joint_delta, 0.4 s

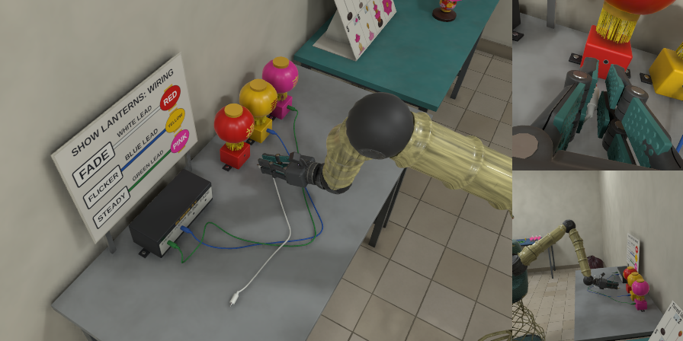R joints 120 2 -35 120 2 64 -150, 708 -618 59, 80 -51 -31, -54 -84 0, 12. Torso joints 569. Base. Camera 764 368 1142, -2 -66 -75, -100 1 1

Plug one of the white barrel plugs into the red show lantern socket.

R492519487452476472508495
